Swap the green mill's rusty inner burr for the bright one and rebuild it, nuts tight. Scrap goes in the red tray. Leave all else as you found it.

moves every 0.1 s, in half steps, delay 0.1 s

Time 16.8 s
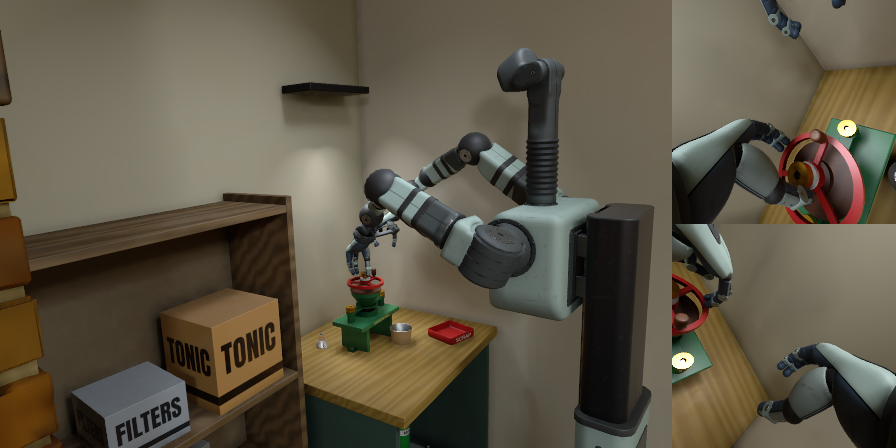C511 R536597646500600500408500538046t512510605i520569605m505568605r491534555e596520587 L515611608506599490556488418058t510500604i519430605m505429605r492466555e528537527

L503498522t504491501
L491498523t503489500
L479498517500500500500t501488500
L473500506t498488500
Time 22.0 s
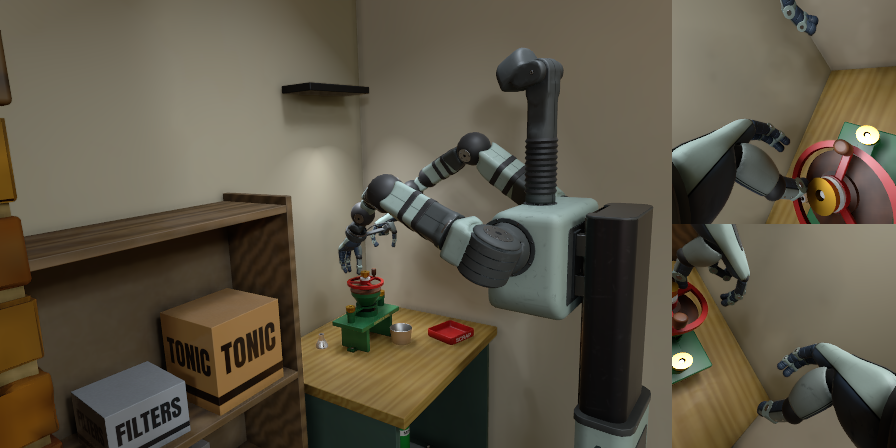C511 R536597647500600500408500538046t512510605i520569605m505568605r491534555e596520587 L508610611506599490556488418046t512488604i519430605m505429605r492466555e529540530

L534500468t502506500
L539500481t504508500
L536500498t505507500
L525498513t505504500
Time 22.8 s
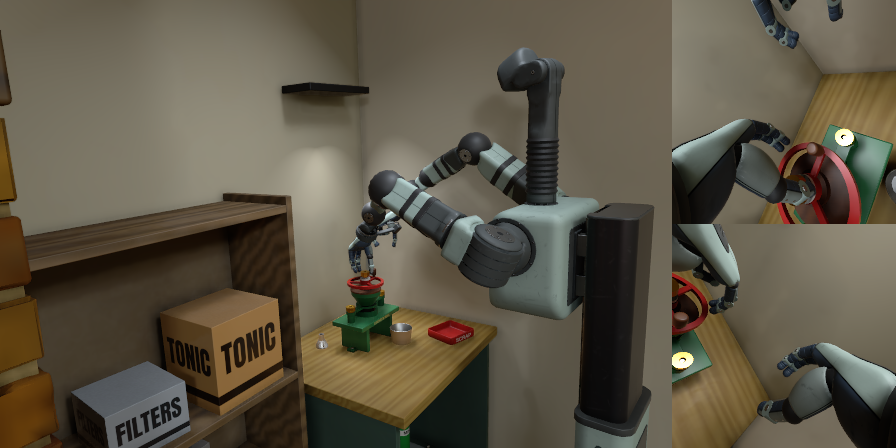C511 R536597647500600500408500538046t512510605i520569605m505568605r491534555e596520587 L516610612507599490556488418055t515497604i519430605m505429605r492466555e530538529

L467498516t496493500
L467500499t495494500
L477498491
L490496492t500500501
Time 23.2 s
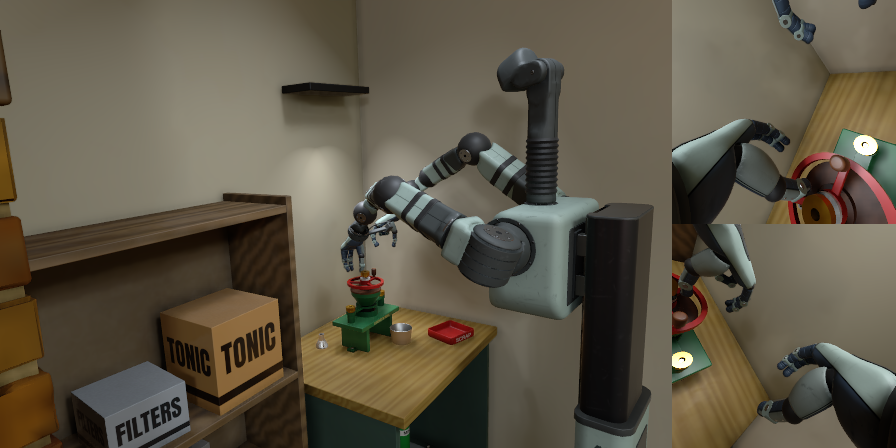C511 R536597647500600500408500538046t512510605i520569605m505568605r491534555e596520587 L509610615507599490556488418049t512491604i519430605m505429605r492466555e533542533

Lt501501500
Lt501502500
hold
hold
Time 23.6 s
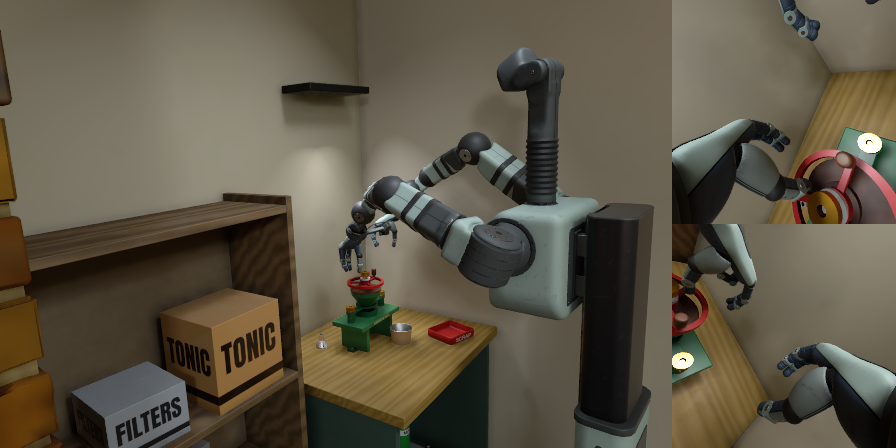C511 R536597647500600500408500538046t512510605i520569605m505568605r491534555e596519587 L509610615507599490556488418049t512492604i519430605m505429605r492466555e532542533

hold
L501500494
hold
hold
hold
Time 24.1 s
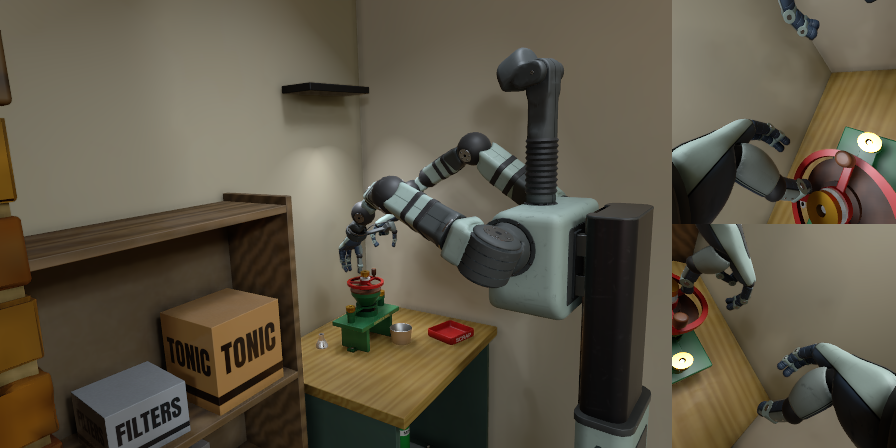C511 R536597647500600500408500538046t512510605i520569605m505568605r491534555e596520587 L509610615507599490556488418050t512492604i519430605m505429605r492466555e532542533

L502500483500510500500
L506500470500520500500
L512498463500522500500
L524500460500522500500e466492465
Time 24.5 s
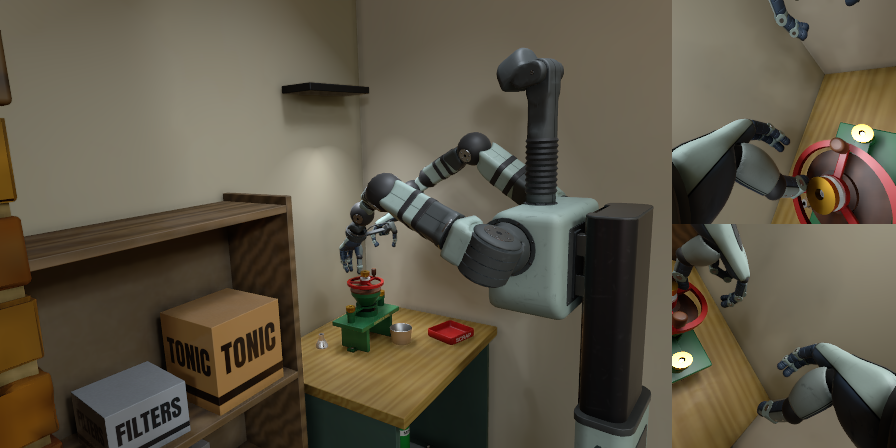C511 R536597647500600500408500538046t512510605i520569605m505568605r491534555e596520587 L509610612505599489548488413045t513487604i519430605m505429605r492466555e529540529

L536500468504524499500t501508500
L540498477506524501500t503509501
L538496494509524502500
L528496504511524504500t502502500
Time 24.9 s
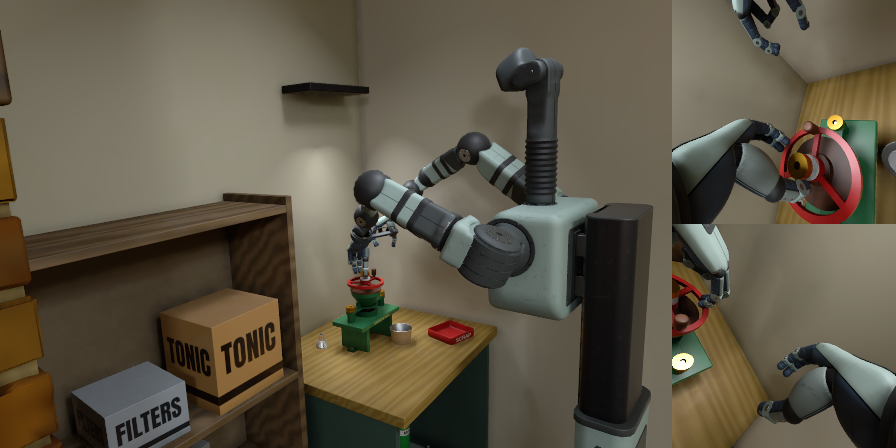C511 R536597646500600500408500538046t512510605i520569605m505568605r491534555e596519587 L515609606503600492532492406052t512494604i519430605m505429605r492466555e522537521

L512496491511522502500t500498500
L498496474511520502500
L495496477506514501500
L499496488
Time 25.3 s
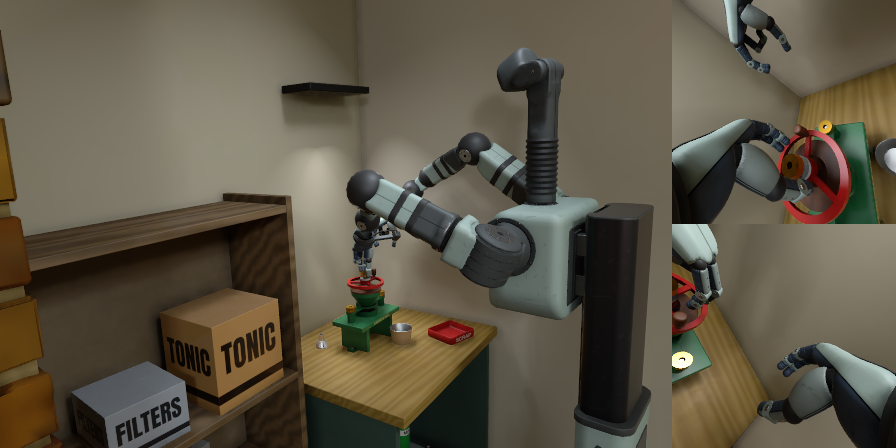C511 R536597647500600500408500538046t512510605i520569605m505568605r491534555e596520587 L517609604500600500517500401051t513493605i519430605m505429605r492466555e517536514

Lt500499500
hold
L502500500
hold
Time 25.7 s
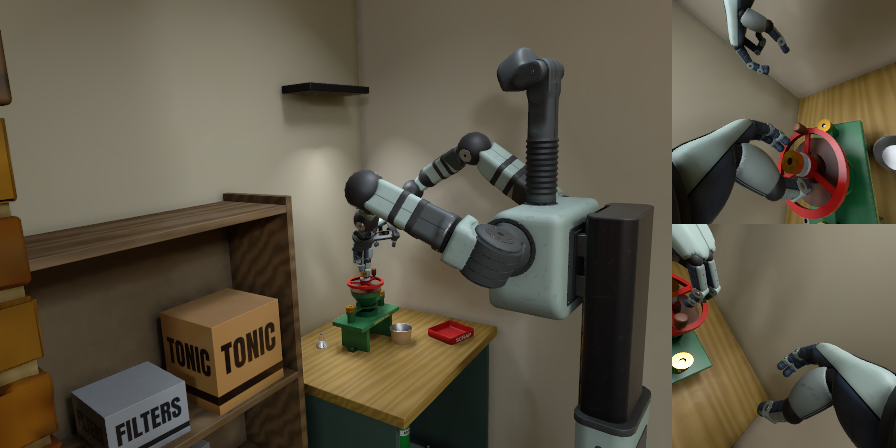C511 R536597647500600500408500538046t512510605i520569605m505568605r491534555e596520587 L517609604500600500516500401050t513492605i519430605m505429605r492466555e516536513

Lt500497500i500504500m500503500
L501500496t500495500i500506500m500505500
L502502498
Lt500495500i500505500m500505500
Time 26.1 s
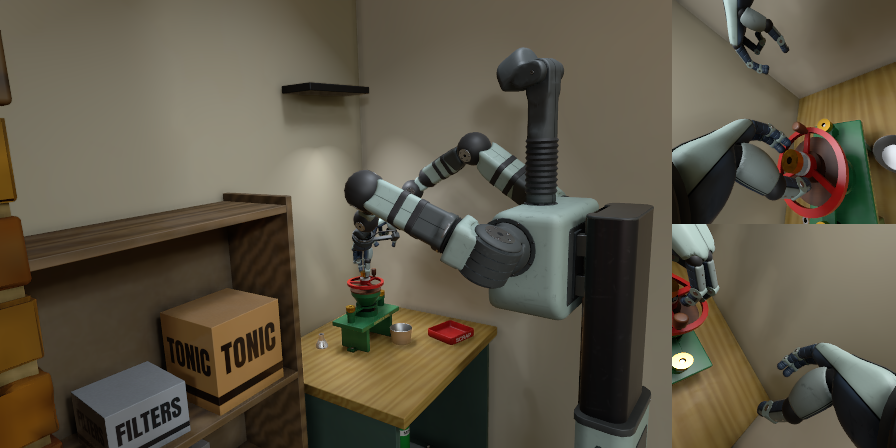C511 R536597646500600500408500538046t512510605i520569605m505568605r491534555e596520587 L517609603500600500516500401044t513489605i519434605m505433605r492466555e516536513

Lt500496500i500504500m500505500
Lt500496500i500504500m500505500
Lt500496500i500504500m500505500
Lt500496500i500504500m500505500
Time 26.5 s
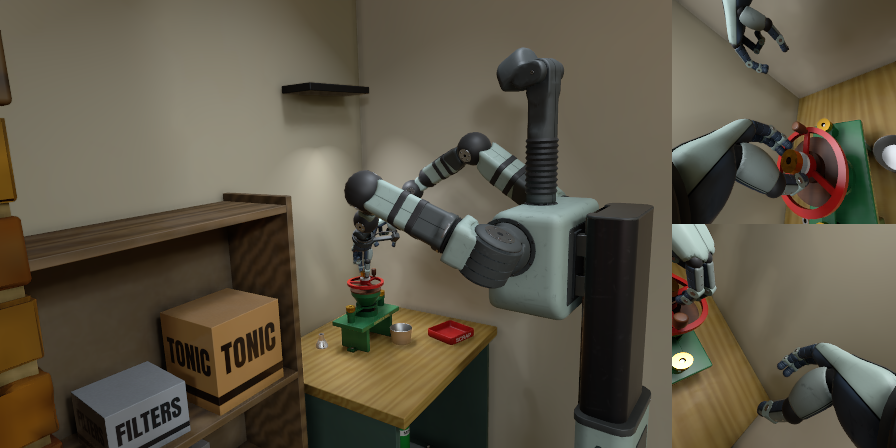C511 R536597647500600500408500538046t512510605i520569605m505568605r491534555e596520587 L517609604500600500516500401034t513485605i519439605m505438605r492466555e516536513

Lt500495500i500504500m500505500
Lt500495500i500504500m500505500
Lt500495500i500504500m500505500
Lt500495500i500504500m501500500
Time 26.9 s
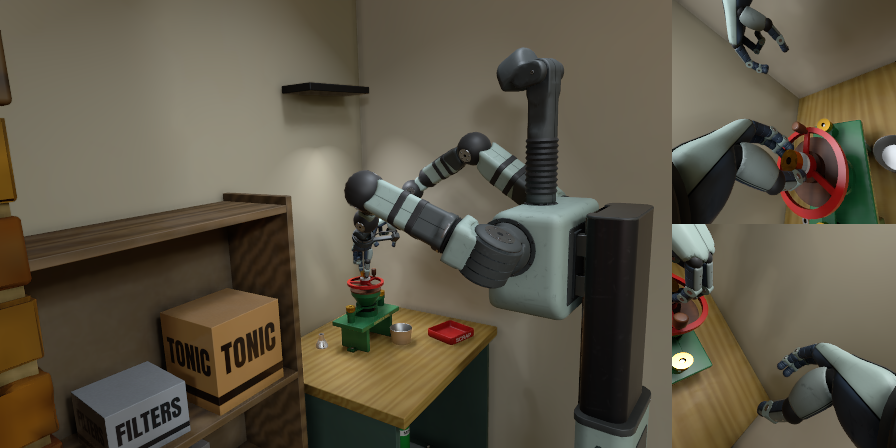C511 R536597647500600500408500538046t512510605i520569605m505568605r491534555e596520587 L517609604500600500516500401024t513480605i520443605m505444606r492466555e516536513

Lt500496499i500501500m500502499
Lt501487496i500504498m500506497r500500498
L502498498500486500500t501480494i499508498m499511496
L502498498500460502500t501485496i499507498m500509497r500500497
L502496498502434502500t501485496i499507498m500509497
L502496498502416502500r500500498
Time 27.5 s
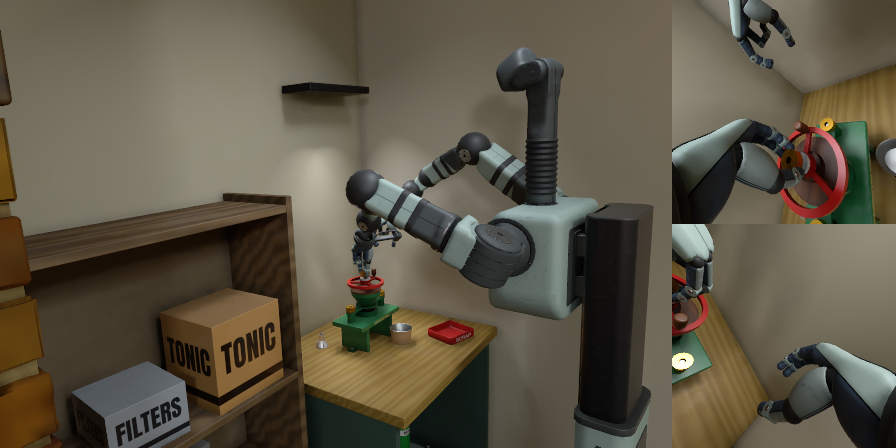C511 R536597646500600500408500538046t512510605i520569605m505568605r491534555e596520587 L517609604500600500529500404021t513477604i520444605m505444605r492466553e518535515

L502496500500408502500r500500498e561506571
L500494500502410502500t501484495i499508498r500500498
L502494498502430500500t501482494m500510496r500500498
L501492496500454500500t502479493i498509498m500511496r500500498e552506540
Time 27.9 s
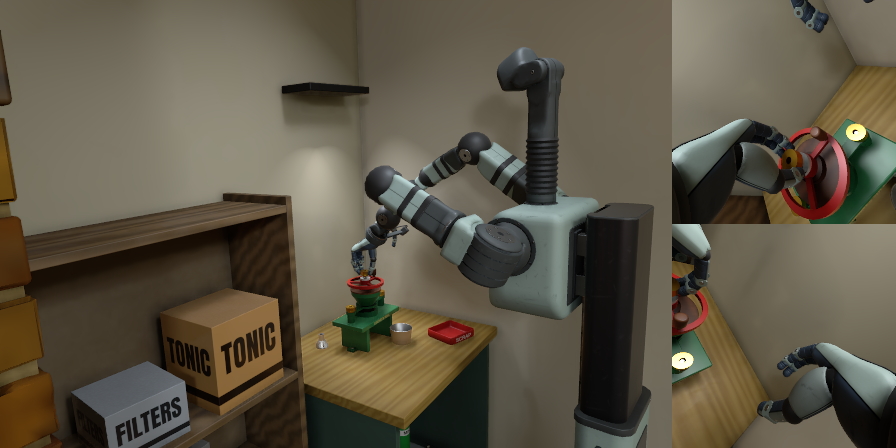C511 R536597647500600500408500538046t512510605i520569605m505568605r491534555e596519587 L517609604500600500581500442021t513478604i520445605m505444605r492466551e530535528

L499494496500476500500t502478492i498510497r500499498e536498523
Lt502479493
Lm499512495r500499499
hold
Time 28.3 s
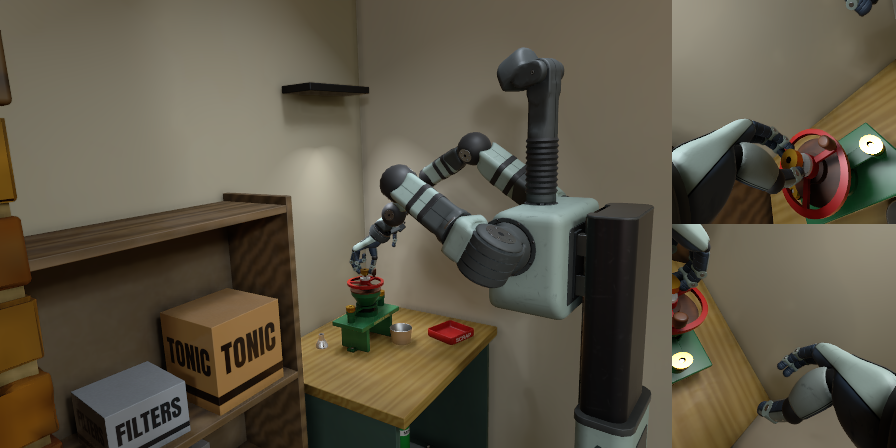C511 R536597647500600500408500538046t512510605i520569605m505568605r491534555e596519587 L517608604500600500592500461020t513477604i520444605m506444605r492466548e537535533

hold
L502492498r500499499
L502486498e510490500
L501480496e512486499
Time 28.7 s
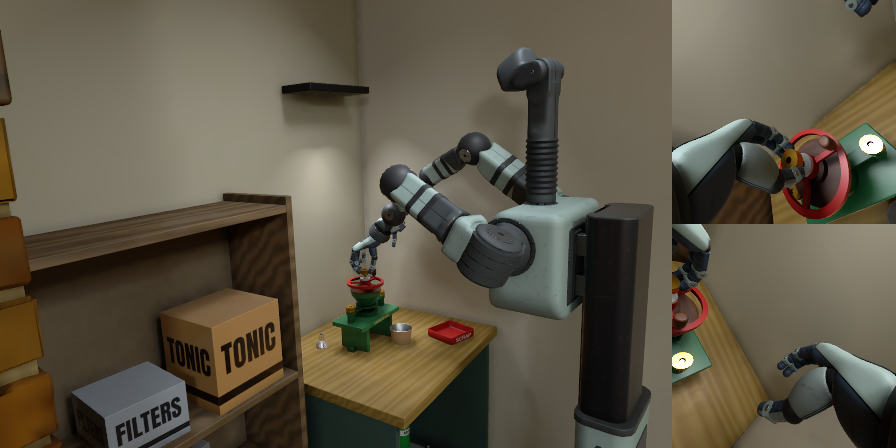C511 R536597647500600500408500538046t512510605i520569605m505568605r491534555e596520587 L517608604500600500592500461020t514477604i520445605m505445605r492465548e537535533

L501476496e512486499
Re511498514 L501482496
Re530490526
Re538490535
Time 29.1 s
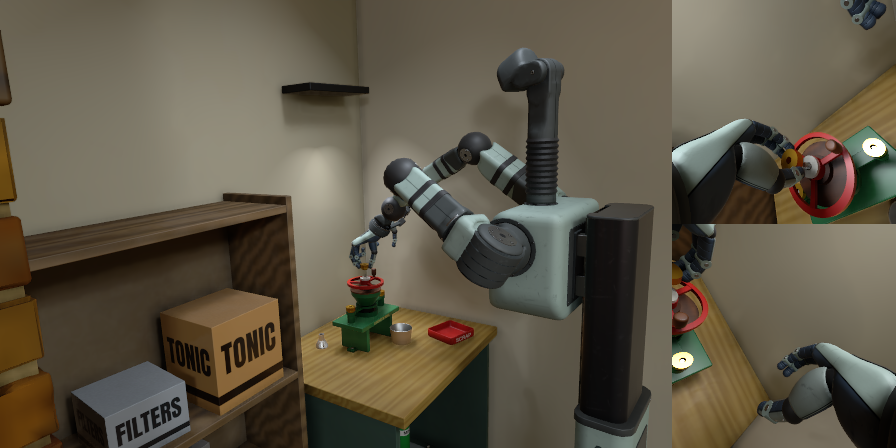C511 R536597647500600500408500538046t512510605i520569605m505568605r491534555e597519588 L517604604500600500592500461020t514477604i520445605m505445605r492464547e539532532

Re539492537
Re539498539
Re537502539
Re535508537
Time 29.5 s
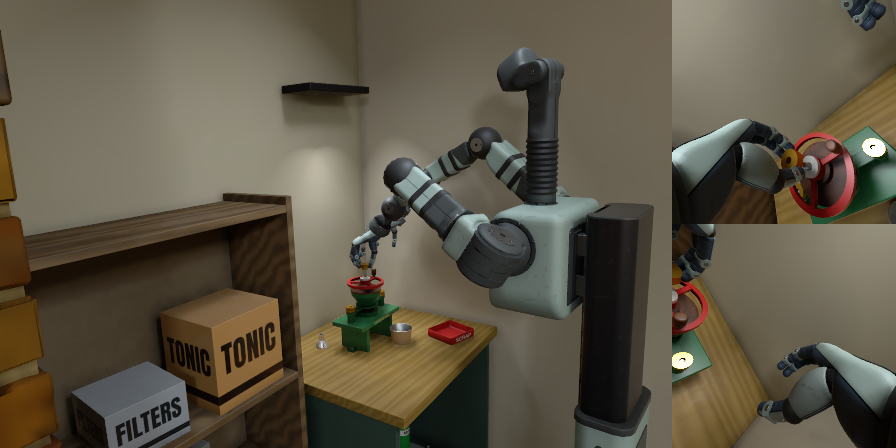C511 R536597647500600500408500538046t512510605i520569605m505568605r491534555e606516595 L517604604500600500592500461020t514477604i520445605m505445605r492464547e539531532

Re533512538
Re531518540
Re529522539
R498498492500502502500e521520530 L497494486500502500500
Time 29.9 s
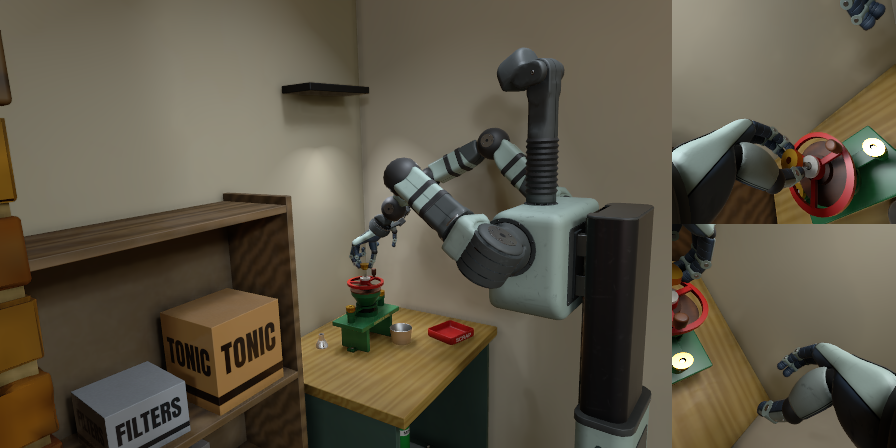C511 R536597647500600500408500538046t512510605i520569605m505568605r491534555e614518603 L517604604500600500592500461020t514477604i520445605m505445605r492464547e539531532

R494498481500504500500e505510511 L487482460500508500500
R502498500500500500500 L502500500500500500500
R500498498
R502500502500500500500
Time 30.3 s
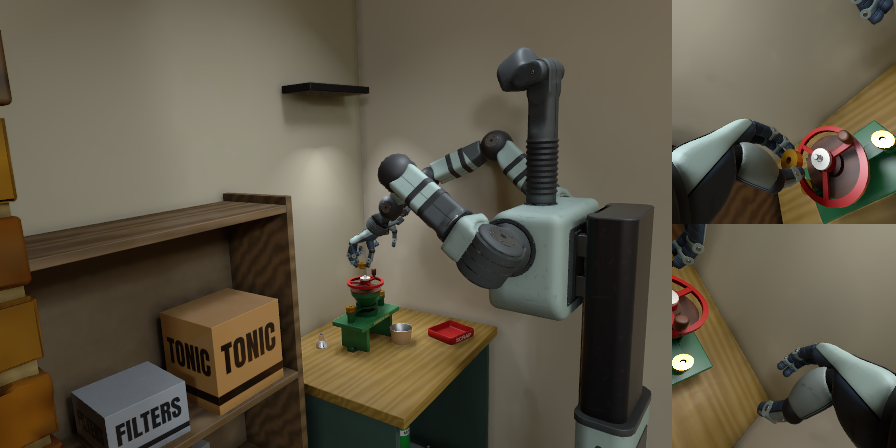C511 R536597646500600500408500539046t512510605i520569605m505568605r491534555e617519606 L516603601500600500591500459020t514477604i520445605m505445605r492464547e537530530

hold
R501498496
hold
B499507491
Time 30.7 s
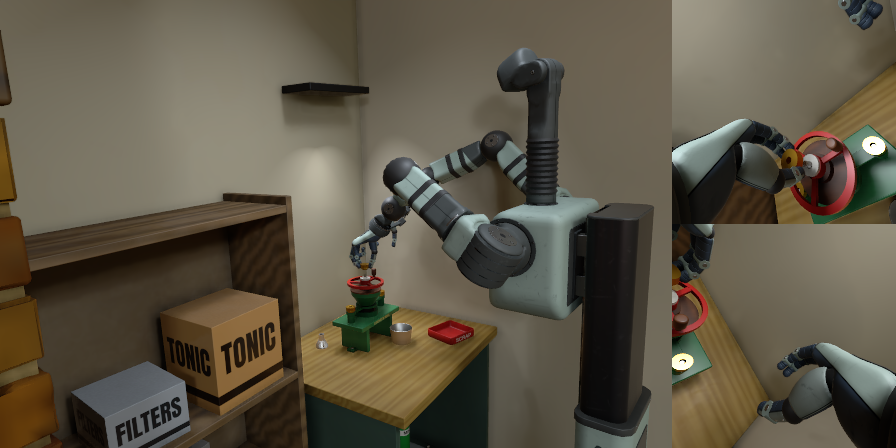C511 R536597646500600500408500539046t512510605i520569605m505568605r491534555e617519606 L517604603500600500592500460020t514477604i520445605m505445605r492464547e539531532

B497520475
B496533460
B495537455
B496531462
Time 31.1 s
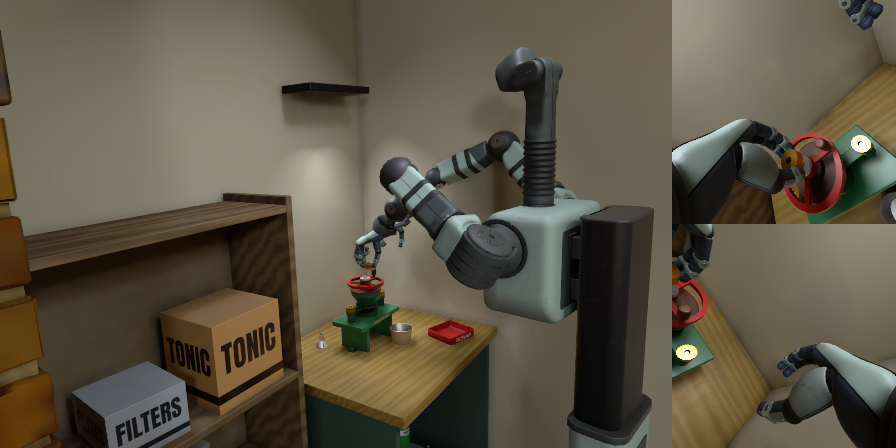C511 R543597646499600500411500546046t512510605i520569605m505568605r491534555e619519600 L521604604500600499588500452020t514477604i520445605m505445605r492464547e536531530

B498517479
Lt500479493m500511496
hold
hold
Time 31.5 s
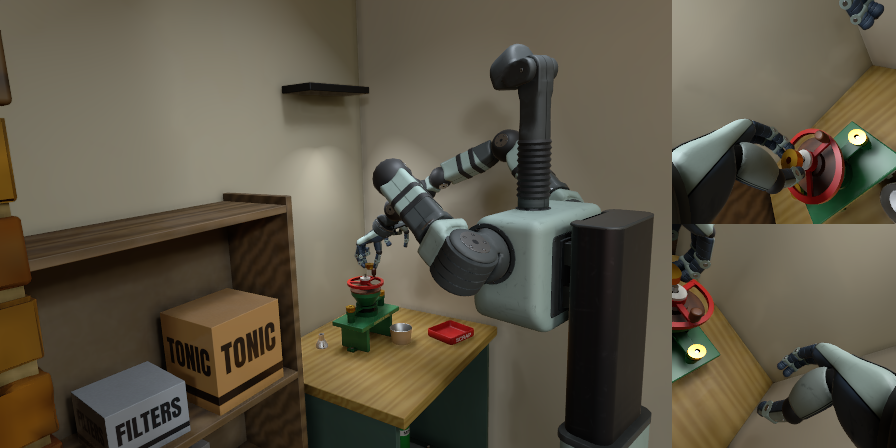C511 R546597643500600500414500551046t512510605i520569605m505568605r491534555e621520593 L521604603500600500585500448020t513477604i520445605m505445605r492464547e534531530

hold
hold
hold
hold
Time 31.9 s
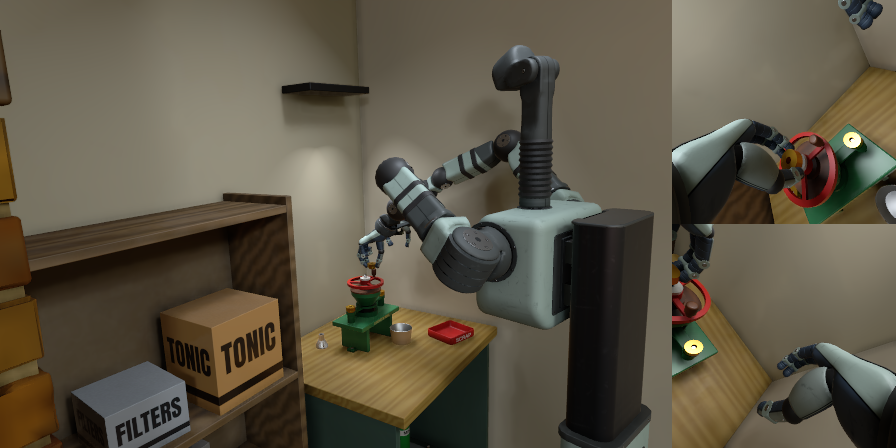C511 R547597644500600500414499551046t512510605i520569605m505568605r491534555e622519593 L523603604500600500585500447020t512477604i520445605m505444605r492464547e534531530

hold
hold
L501484494500502500500
R498496492 L496474480500504500500
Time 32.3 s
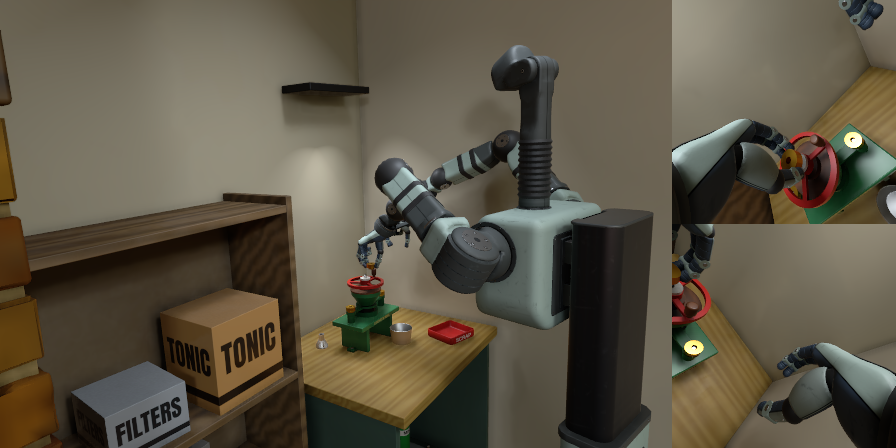C511 R547597644500600500414500551046t512510605i520569605m505568605r491534555e621519593 L522604604500600499585500447020t512477604i520445605m505444606r492464547e534531530

R492498481500502500500 L481486451500508500500e469466462
R481504469500506500500 L469508425500512500500e445466444
R464508448500510500500 L463532414500514500500e430484442
R450512431502514500500 L464550418500514498500t503479493i499511497m500512495
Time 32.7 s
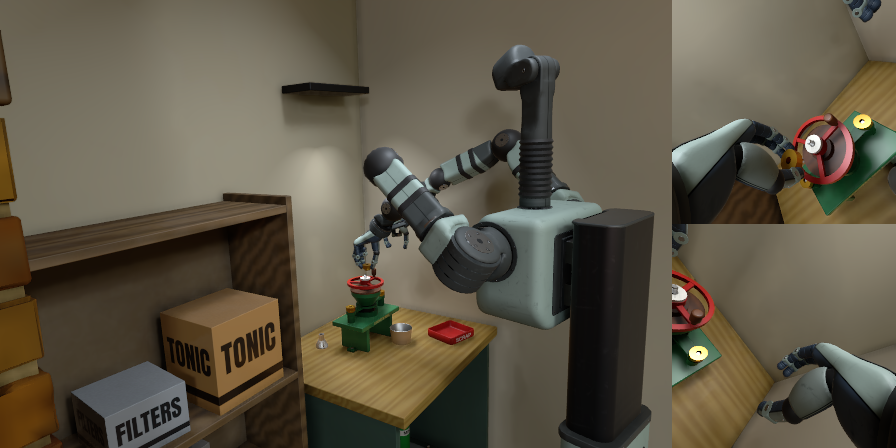C511 R544598640499600500416500554046t512510605i520569605m505568605r491534555e620519592 L518603593500600500581500441020t512477604i520445605m505444605r492464547e527525522

R446516420502518500500 L466562421500514498500
R445516418500518500500 L471566424500514498500
R445516418500518500500 L474568428500514500500
R443516416500518500500 L474572430500514500500
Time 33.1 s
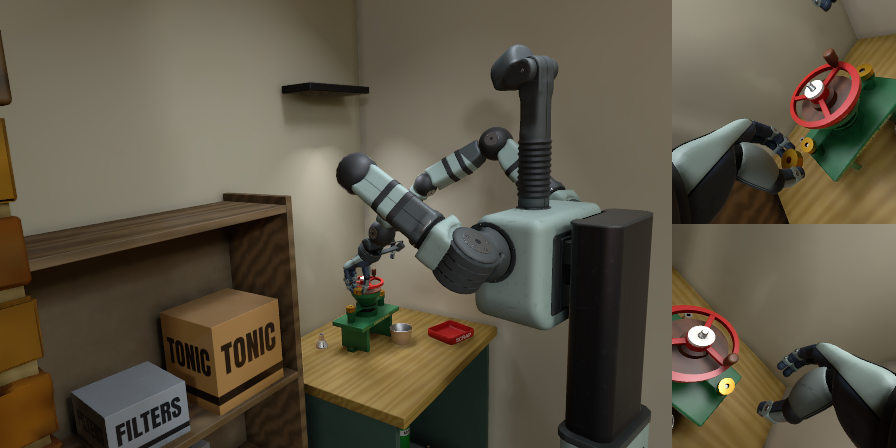C511 R532601623500600500423500564046t512510605i520569605m505568605r491534555e610517585 L510617576500600500574499433020t513477604i521445605m505445605r492464547e512526511

R446516420500516500500 L475572434500514500500
R451514427500514500500 L475576434500514500500
R463510445500512500500 L476578438500514498500
R478506466500508500500 L479580443500514498500e450564451
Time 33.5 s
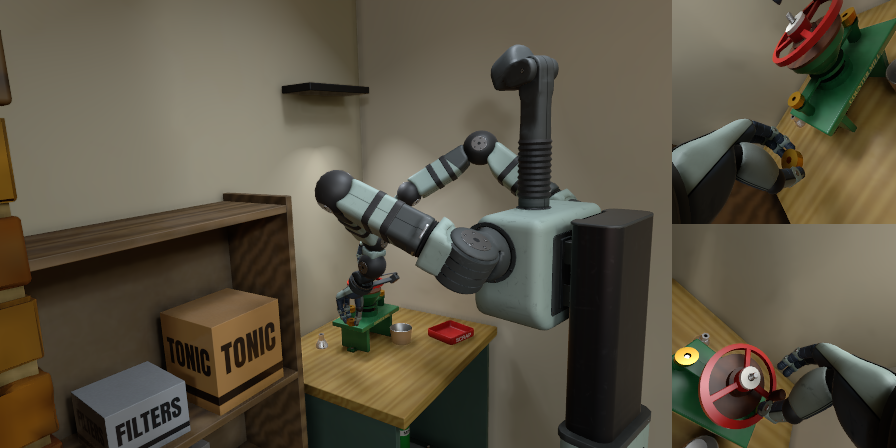C511 R520605607500600500431500573046t512510605i520569605m505568605r491534555e597519574 L504634562500600500567500425020t514477604i521445605m506445605r492464547e501534501

R493502485 L483584450500514500500
L484584456500514500500
L490572472500512500500
L496560482500510500500
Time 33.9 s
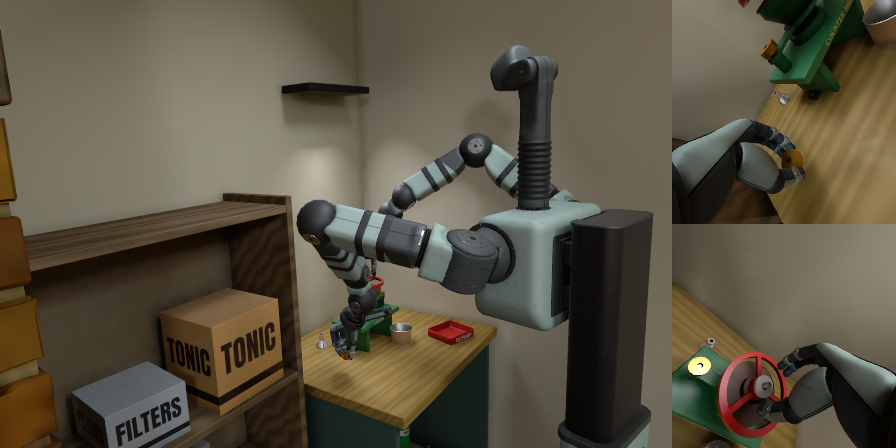C511 R517605604500600500433500574046t512510605i520569605m505568605r491534555e593520571 L500652551501600499559499419020t514477604i521445605m505445605r492464547e491548492

R504498499 L500540492
L502520498
L502512502
L502508502
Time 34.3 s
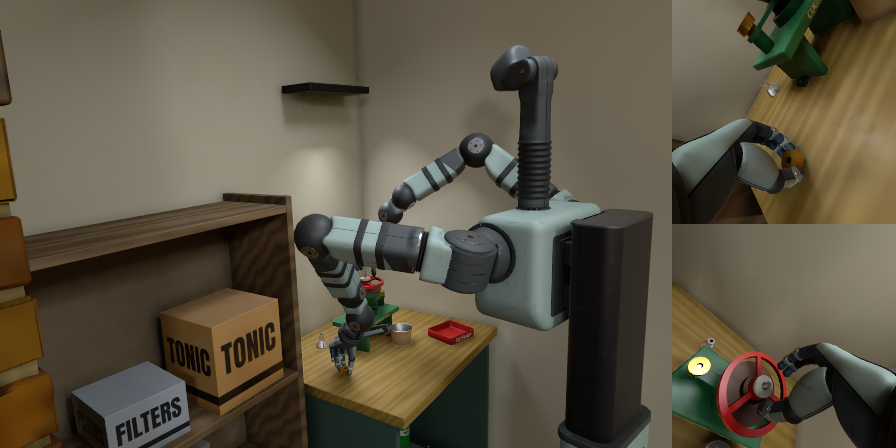C511 R518605604500600500433500574046t512510605i520569605m505568605r491534555e593520571 L499660549501600499556499417020t514477604i521445605m506445605r492464547e489555490

L502504500
L504500499
hold
hold
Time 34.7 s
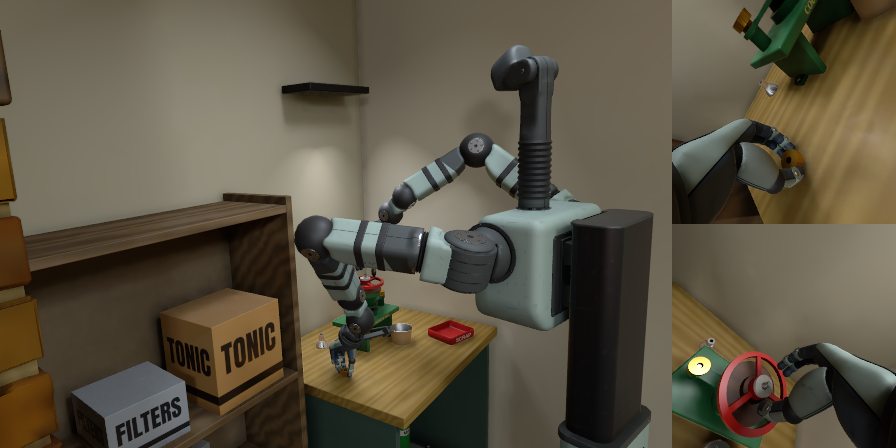C511 R518605603500600500433500574046t512510605i520569605m505568605r491534555e593520571 L499661549500600500556499417020t514477604i521445605m505445605r492464547e489556491

hold
L502498500
L502498502
hold
L504498501
hold
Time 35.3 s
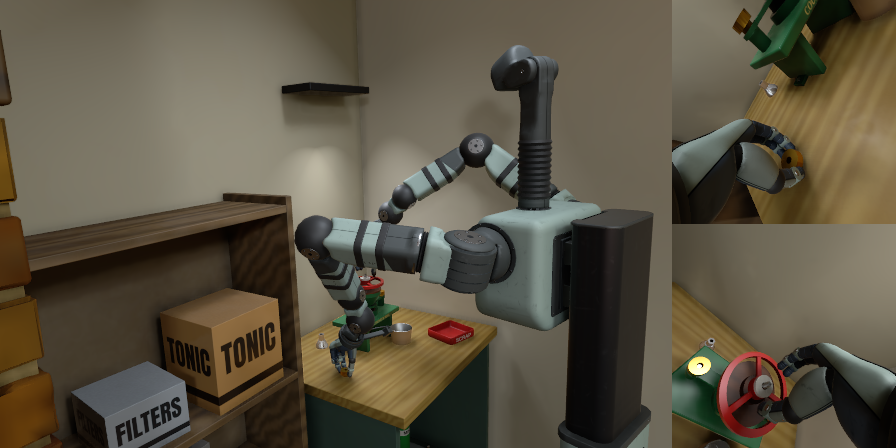C511 R518605604500600500433500574046t512510605i520569605m505568605r491534555e593520571 L499661550501600500556499417020t514477604i521445605m505445605r492464547e490556491

hold
hold
R502506500 L502496500t501489497i499506498m500506498
R502516500 Lt499500500i500501500m500501500
R500526500 Lt500501500i500499500m500499500
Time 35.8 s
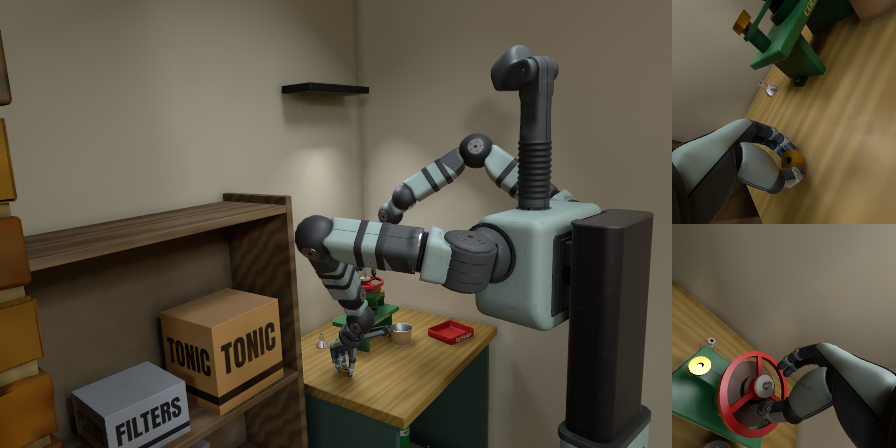C511 R517607603500600500433500574046t512510605i520569605m505568605r491534555e593520571 L499661550501600500556499417021t514478604i521445605m506445605r492464547e490556491

R500532502
R502528502 Lt500500499i500498500m500499500
R502520500 L502494500m500499500
R502510500 L504482499500500502500t500504500i500495500m500495500
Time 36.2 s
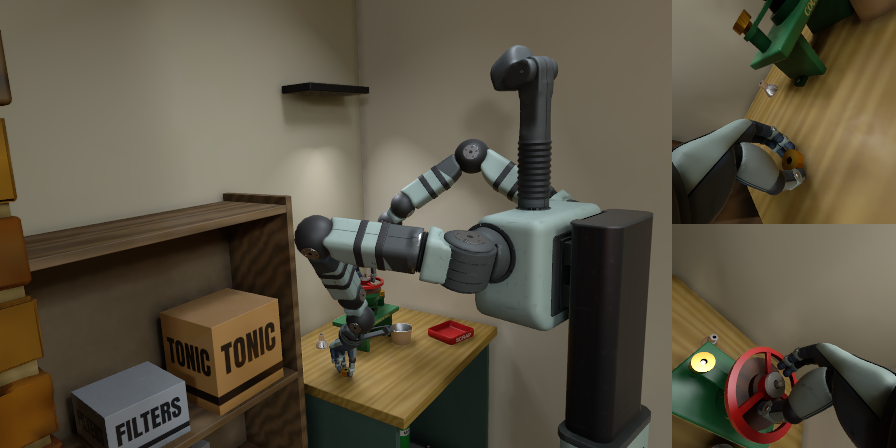C511 R517613604500600500433500574046t512510605i520569605m505568605r491534555e590524572 L499661550501600499556499417025t513480604i521443605m506443606r492464547e490556491

R504502499 L504470499t500508500i499492500m500491499r500501504
L502464500
L502466498t499504500r500500505
R502498500 L502478500m500499500r500501505
